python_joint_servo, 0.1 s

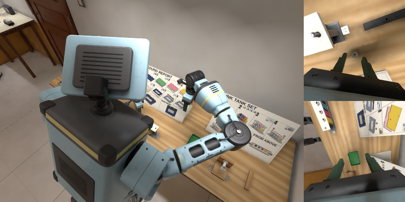R joints 120 41 -88 102 98 -96 -29, 491 -194 291, 0 0 -100, 100 1 0, 65. L joints 89 37 -92 107 68 -80 42, 432 150 44, 0 -1 -100, 49 87 -1, 45. Torso joints 448. Base. Camera -100 -359 1037, 52 37 -77, 58 -82 -1
right.servo_j([2.089, 0.711, -1.534, 1.774, 1.702, -1.679, -0.506])
right.gripper.move(0.065)
left.servo_j([1.550, 0.648, -1.603, 1.859, 1.192, -1.396, 0.732])
left.gripper.move(0.045)
torso.move(0.448)
base.move(0.000, 0.000, 0.000)

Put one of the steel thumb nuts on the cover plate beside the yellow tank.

left.servo_j([1.519, 0.638, -1.615, 1.824, 1.163, -1.366, 0.718])
left.gripper.move(0.038)
